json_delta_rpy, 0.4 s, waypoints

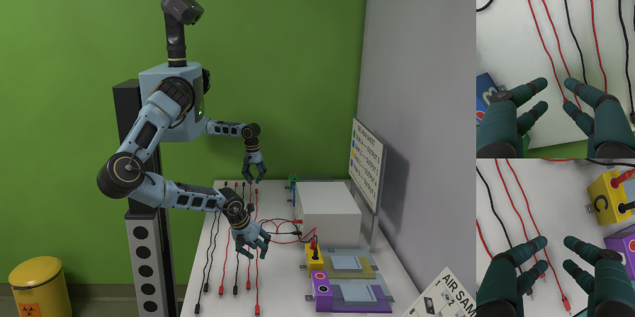R 315 -277 103, 35 28 -89, 91 -34 25, 20, tips 19 -18 131, 19 18 131, -19 18 131, -19 -18 131. L 300 272 108, 6 -5 -100, -94 34 -8, 20, tips 19 18 131, 19 -18 131, -19 -18 131, -19 18 131. Base. Camera 323 -1250 763, -6 94 -34, 100 5 -2

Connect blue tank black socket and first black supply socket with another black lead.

{"right": {"position": {"x": -67.9, "y": -42.9, "z": -42.5}, "rotation": {"roll": -17.8, "pitch": 20.3, "yaw": 14.4}, "thumb": {"thumb_x": 0.0, "thumb_y": -0.9, "thumb_z": 0.2}, "index": {"index_x": 0.0, "index_y": 0.2, "index_z": 0.1}, "middle": {"middle_x": 0.0, "middle_y": 0.2, "middle_z": -0.5}, "ring": {"ring_x": 0.0, "ring_y": -0.5, "ring_z": 0.5}}, "left": {"position": {"x": -56.6, "y": 147.6, "z": -47.4}, "rotation": {"roll": 3.1, "pitch": 3.7, "yaw": 20.7}, "grip": 0.19, "thumb": {"thumb_x": 0.0, "thumb_y": 0.6, "thumb_z": -0.1}, "index": {"index_x": 0.0, "index_y": -0.4, "index_z": 0.1}, "middle": {"middle_x": 0.0, "middle_y": 0.2, "middle_z": -0.1}, "ring": {"ring_x": 0.0, "ring_y": -0.1, "ring_z": 0.0}}, "base": {"forward": -0.1, "left": 0.0, "turn_left": 0.0}}
